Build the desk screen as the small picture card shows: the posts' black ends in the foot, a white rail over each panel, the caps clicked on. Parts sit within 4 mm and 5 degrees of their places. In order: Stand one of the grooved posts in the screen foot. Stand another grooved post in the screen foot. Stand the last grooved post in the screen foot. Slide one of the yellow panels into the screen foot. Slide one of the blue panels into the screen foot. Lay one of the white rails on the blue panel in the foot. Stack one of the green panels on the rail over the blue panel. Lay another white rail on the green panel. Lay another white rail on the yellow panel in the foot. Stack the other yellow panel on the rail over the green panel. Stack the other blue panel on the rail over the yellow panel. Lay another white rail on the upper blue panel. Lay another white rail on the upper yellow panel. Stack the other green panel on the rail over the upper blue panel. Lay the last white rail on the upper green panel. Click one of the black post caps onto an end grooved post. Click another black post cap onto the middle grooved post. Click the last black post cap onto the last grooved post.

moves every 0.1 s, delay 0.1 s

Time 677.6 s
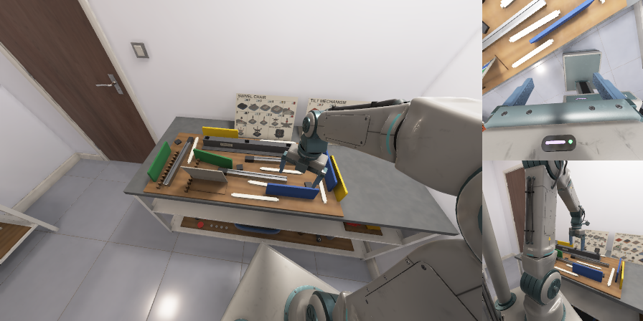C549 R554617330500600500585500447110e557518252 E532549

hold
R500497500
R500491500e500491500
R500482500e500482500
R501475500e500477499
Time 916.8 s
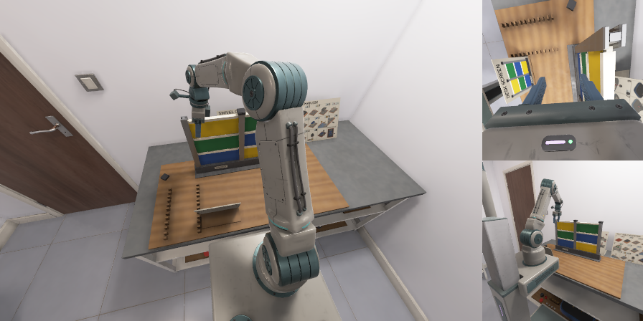C549 R452614383479598496486501599062e517535321 E489549

R461539488500508504500
R461540490500508504500
R461539493500507504500
R460540498500508504500
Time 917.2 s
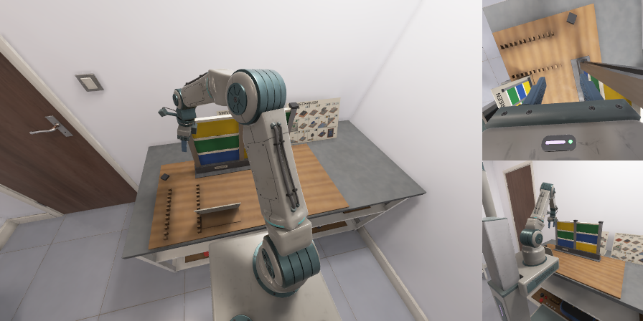C549 R435631378474597498497501600062e508540325 E489549

R459539502501509504500
R459539505501509504500
R459539507501509504500
R460539509500510504500
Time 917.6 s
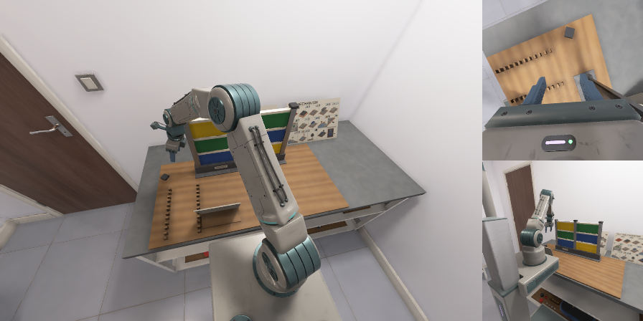C549 R419647379469595502509501600062e496552331 E489549

R460539511501510504500
R460539512501510503500
R461540513501510503500
R462540514501510503500
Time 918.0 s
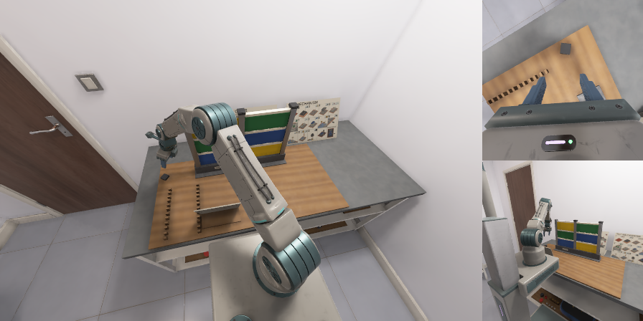C549 R402663383466594507523501597062e482568334 E489549

R464541514501510503500
R468540513502509503500
R473538511502508503500
R482533508501505502500
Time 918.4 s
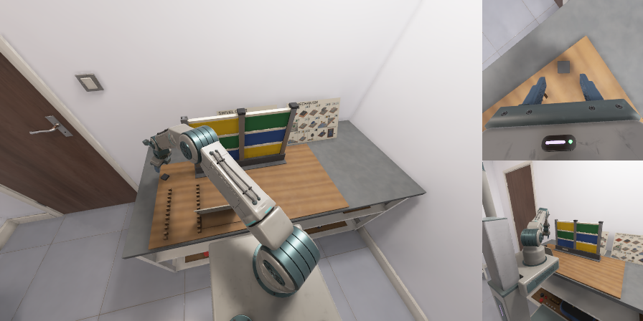C549 R388680388463592513535501594062e471588334 E489549

R490528505501503501500
R496520503
R499512501
R501505501
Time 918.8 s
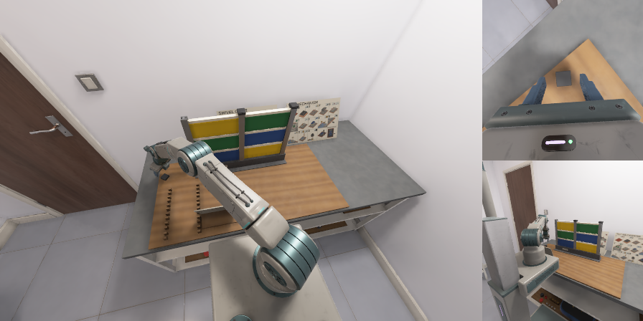C549 R383691390463592515539501592062e468598334 E489549

hold
R500500500
hold
hold
R500505500
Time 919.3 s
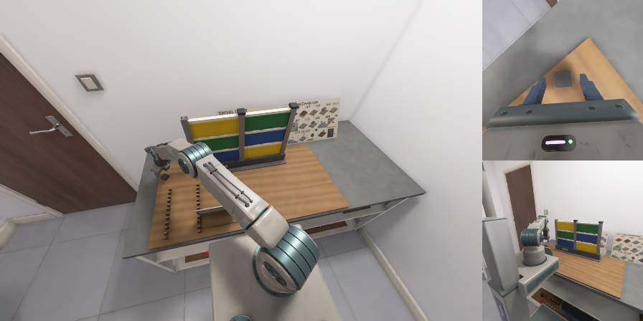C549 R383692390463592515539501592062e468598334 E489549

R500511500
R500520499
R500524499
R500524499
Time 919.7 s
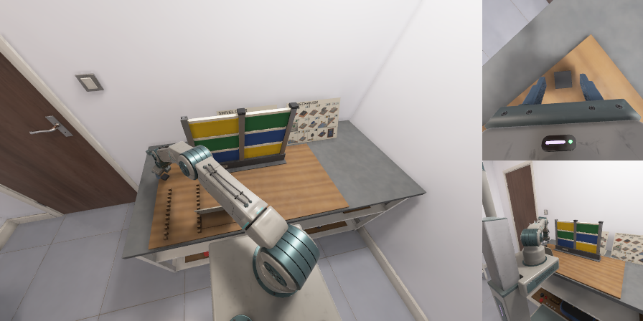C549 R383699389463592515539501592062e467604334 E489549

R500519500
R500513500
R500508500
hold
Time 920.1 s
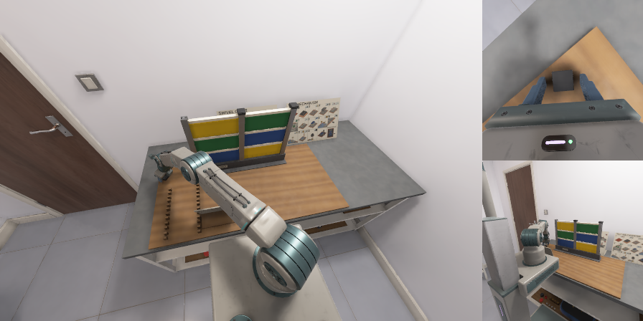C549 R383705389463592515539501592062e467610334 E489549

hold
R500500500500500500460
R500500500500500500460
R500500500500500500460
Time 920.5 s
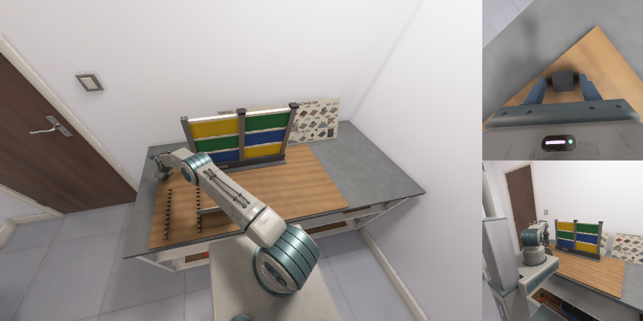C549 R383705389463592515539501592037e467610334 E489549

R501499500500500500463
hold
hold
R500500500
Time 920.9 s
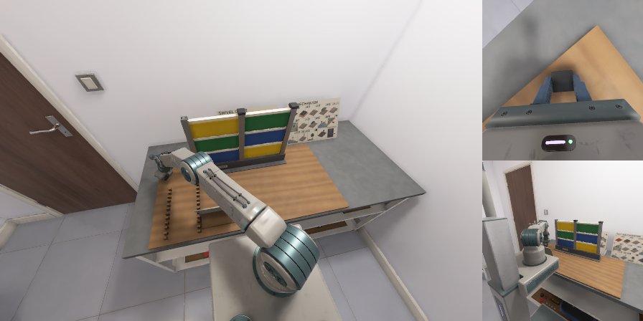C549 R383705389463592515539501592037e467610334 E489549

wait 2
R500496500
R500490500
R500480500
R500472500
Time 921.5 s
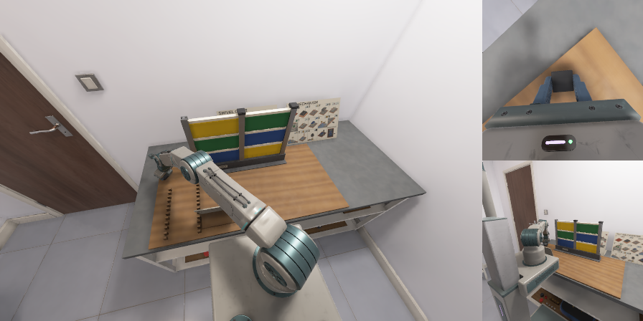C549 R383701389463591515539500592037e467606334 E489549

R500462500
R501453500
R501446500
R501444500499500500500
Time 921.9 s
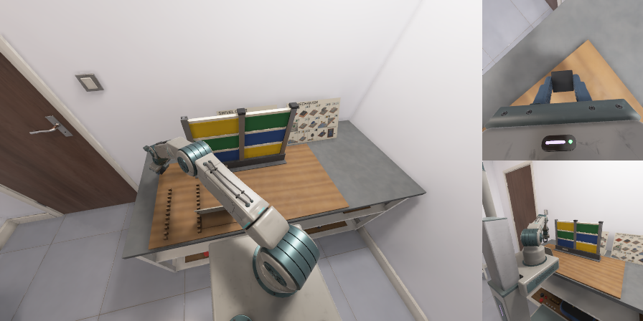C549 R383683389463591515539500592037e469592333 E489549

R500443500
R500443500
R500444500
R500446500
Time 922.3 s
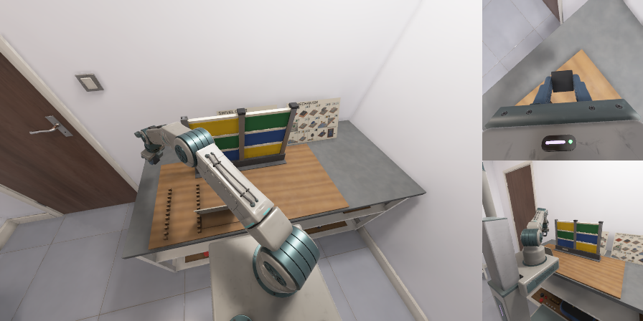C549 R383660389463592515539501592037e472578330 E489549

R501451501500499500500
R504455501500497500500
R512456503500494500500
R519453504500492500500
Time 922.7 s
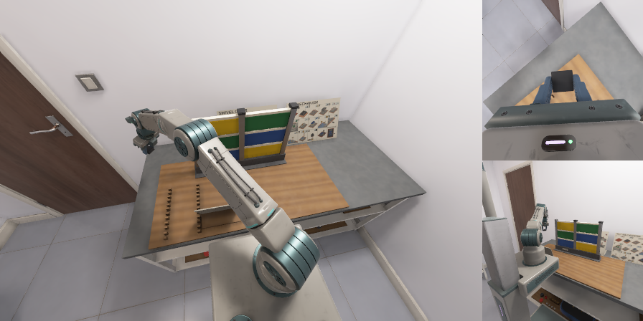C549 R386640390462592513535501594037e476569329 E489549

R525451505500490500500
R528451505499489499500
R531453506499488499500
R533454507500489499500
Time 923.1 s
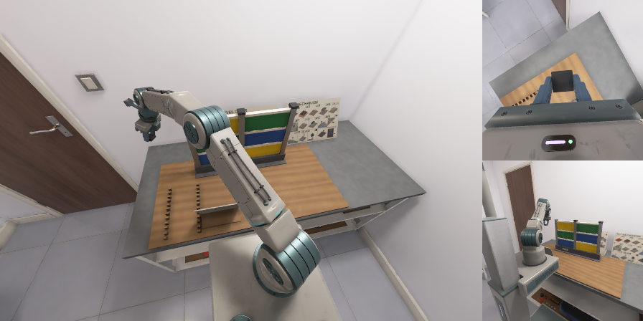C549 R397620392461592507520501598037e486560330 E489549

R536456507500489499500
R538458508500489500500
R540462510499489500500
R542465510499489500500
